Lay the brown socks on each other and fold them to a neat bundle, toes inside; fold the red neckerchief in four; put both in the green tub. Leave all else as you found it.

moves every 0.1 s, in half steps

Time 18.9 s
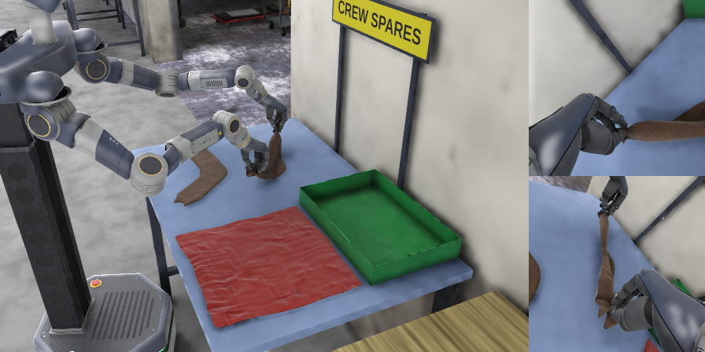C531 R484711615500600500571500571000t515544622i517557626m504552624r488548622l473551609e418668534 L505711691500600500402500480000t517456623i527445626m504448624r488452622l472450609e403668703

R466496492500492500500e491502478 L446496492500492500500r500501500
R447496488500490500500e485506471 L421496490500490500500i496519491
R437496485500490500500e478514467 L405496488500488500500
R435496485500488500500e476516467 L397496487500488500500i499520491
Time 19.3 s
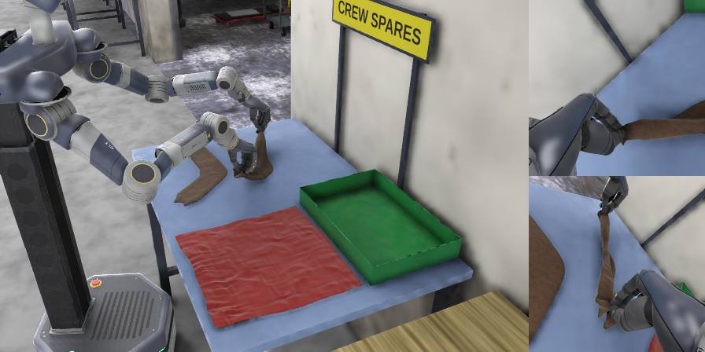C531 R472710612500600500565500576000t515544622i517557626m504552624r488548622l473551609e415670528 L487710689501600500404501471000t516456622i516443626m504448624r488453622l472451609e391676709

R435496485500486500500e475514469 L395498485500488502500
R435498485500486502500e475514471 L397498485500486502500
R435496485500488502500e475514471 L397496487500486502500e436536505
R433496485500488500500e473512473 L395496487500488502500e436534499
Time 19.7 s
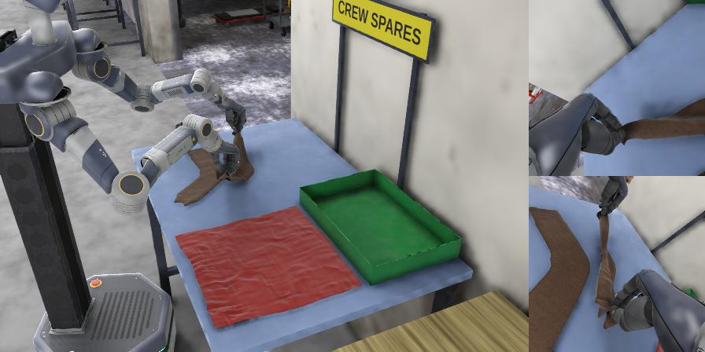C531 R458710609500600500557500582000t515544622i517557626m504552624r488548622l473551609e408674521 L464709686501600500408501462000t517456622i516443626m504448624r488453622l472451609e376685711

R435498485500486500500 L397498487500488502500e434534491
R435502485500486502500 L399502486500488502500e433534485
R439510487500490502500 L407512490500488502500e433534479
R448528492498494500500 L426532493500492502500e431534473
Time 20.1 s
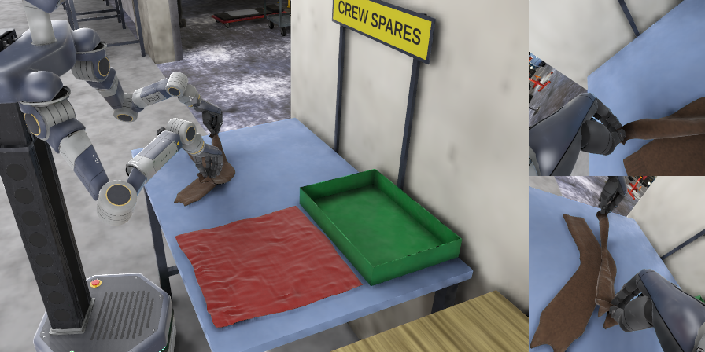C531 R445711606500600500549500587000t515544622i517557626m504552624r488548622l473551609e401677515 L443711684501600500412501453000t517456622i516443626m504448624r488453622l472451609e359693707

R454544496498496500500 L444548497
R456552498t503523489 L452552498
R456550500 L456550498
R456544500 L458542498e440498493
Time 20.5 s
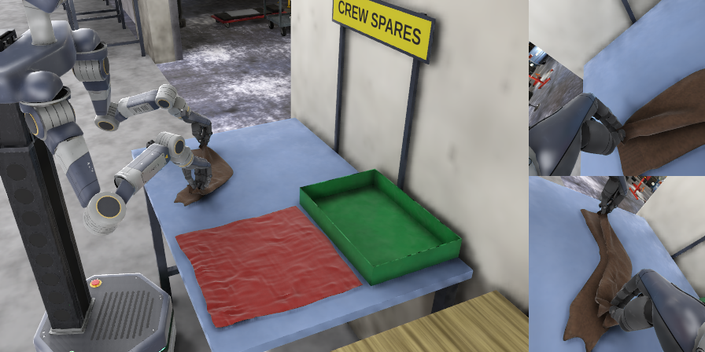C531 R435722606500600500548500588000t515544622i517557626m504552624r488548622l473551609e393684513 L433722683500600500412500453000t517456622i516443626m504448624r488453622l472451609e343699700

R460538498l500499500 L460536500e451480520
R468530499 L468530499e468470535
R480522501 L478524499e483472533
R490510500 L488512499e493484518
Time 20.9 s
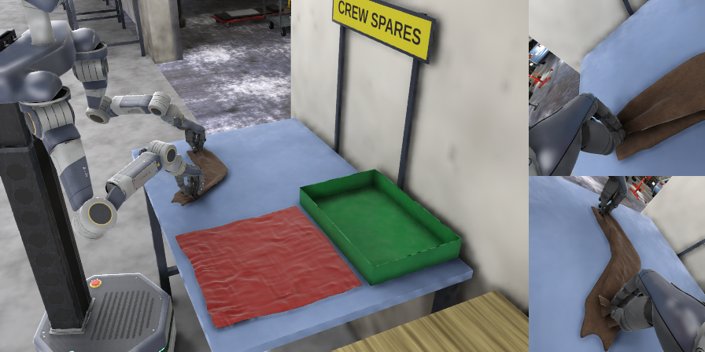C531 R430728606500600500548500588000t515544622i517557626m504552624r488548622l473550609e386688513 L428728683500600500412501453000t517456622i516443626m504448624r488453622l472451609e335694706

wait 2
L498502500
hold
R498504496t503517492i503483494m500497498r500503500l499503500 Lt501482491i503518493m500503498r500497500l500497500
R496504492t501501498i503495497m500506500r499511501l499510501 Lt499498498i504505497m500494500r500492500l499490501
